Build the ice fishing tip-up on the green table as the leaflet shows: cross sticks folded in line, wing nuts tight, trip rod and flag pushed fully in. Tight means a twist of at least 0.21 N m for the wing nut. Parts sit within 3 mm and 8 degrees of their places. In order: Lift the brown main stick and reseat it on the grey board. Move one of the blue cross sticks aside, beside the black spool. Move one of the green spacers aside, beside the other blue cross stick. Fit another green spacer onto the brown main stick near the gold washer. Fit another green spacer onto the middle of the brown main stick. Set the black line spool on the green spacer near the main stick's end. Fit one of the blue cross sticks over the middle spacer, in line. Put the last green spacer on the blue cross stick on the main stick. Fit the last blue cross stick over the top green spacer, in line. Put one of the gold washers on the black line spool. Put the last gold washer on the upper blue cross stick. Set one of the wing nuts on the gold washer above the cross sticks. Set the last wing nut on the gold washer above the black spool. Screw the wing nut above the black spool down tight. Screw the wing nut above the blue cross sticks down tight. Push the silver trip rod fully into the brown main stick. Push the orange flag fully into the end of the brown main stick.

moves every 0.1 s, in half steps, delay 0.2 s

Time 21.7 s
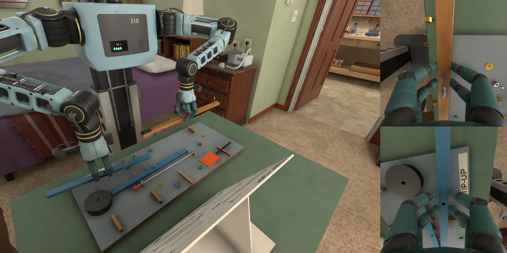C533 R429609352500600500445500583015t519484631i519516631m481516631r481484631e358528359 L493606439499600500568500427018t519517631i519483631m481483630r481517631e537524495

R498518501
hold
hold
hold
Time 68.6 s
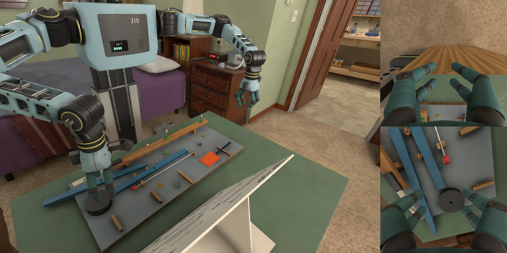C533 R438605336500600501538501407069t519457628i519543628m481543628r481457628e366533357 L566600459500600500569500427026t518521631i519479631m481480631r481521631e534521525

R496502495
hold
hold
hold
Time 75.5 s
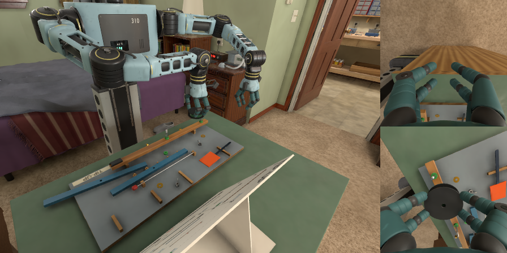C533 R504594425500600500538500408052t519466618i519534618m481534618r481466618e438538386 L566600459500600500569500427026t518521631i519479631m481480631r481521631e534521525

hold
R496498495
hold
hold
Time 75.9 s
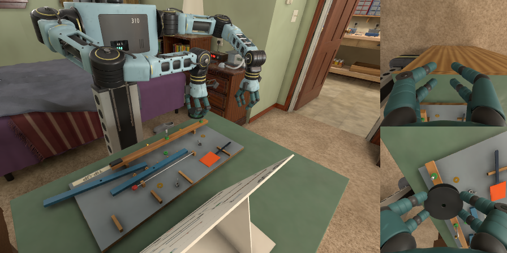C533 R505594425500600500538500408052t519466618i519534618m481534618r481466618e438538386 L566600459500600500569500427026t518521631i519479631m481480631r481521631e534521525

hold
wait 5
R505500513
R515502529
R525504544
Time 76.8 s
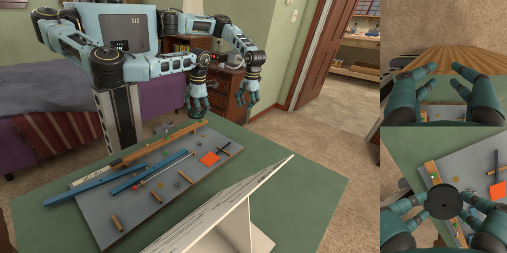C533 R504594424500600500538500408052t519466618i519534618m481534618r481466618e437538386 L566600459500600500569500427026t518521631i519479631m481480631r481521631e534521525

R532508550
R527514543
R518518532
R508514516
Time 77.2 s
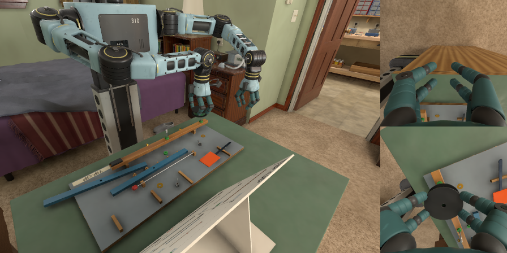C533 R509595431500600500538500408052t519466618i519534618m481534618r481466618e441538392 L566600459500600500569500427026t518521631i519479631m481480631r481521631e534521525

hold
hold
hold
hold
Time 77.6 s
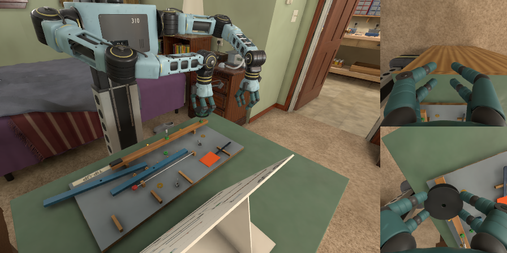C533 R511597434500600500538500408052t519466618i519534618m481534618r481466618e443538397 L566600459500600500569500427026t518521631i519479631m481480631r481521631e534521524

hold
hold
hold
R496500501
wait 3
R497498499r500510497
hold
R497502499
R497510499
R497522499
R497532499
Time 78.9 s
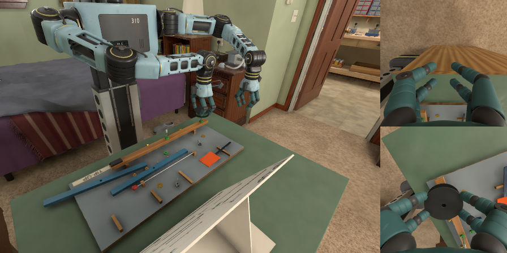C533 R511598434500600500538500408052t519466618i519534618m481534618r481466618e443538397 L566600459500600500569500427026t518521631i519479631m481480631r481521631e534521525

R496538501
R496538501
R496528501
hold
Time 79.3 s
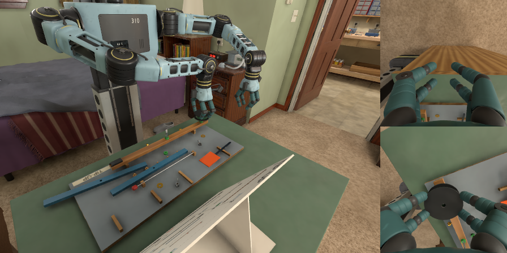C533 R511602434500600500538500408052t519466618i519534618m481534618r481466618e443540398 L566600459500600500569500427026t518521631i519479631m481480631r481521631e534521525

hold
hold
hold
Rt500502500i500496500m500496500r500505499
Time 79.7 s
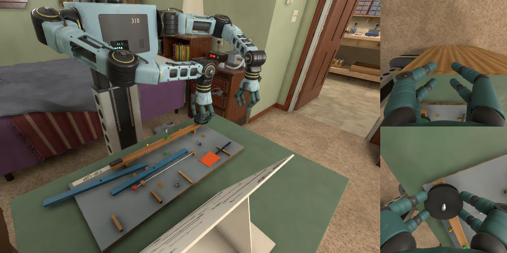C533 R511606434500600500538500408052t519466618i519534618m481534618r481466618e443542399 L566600459500600500569500427026t518521631i519479631m481480631r481521631e534521525

R497496499t500501500i500501500m500501500r500501500
Rt500497503i500503503m500503503r500497503
R497492499t500495507i500504507m500504507r500495508
R496478501t500493511i500504510m500504510r500493511e505484496
R496462500t500495508i500505508m500505508r500494508 L495498498
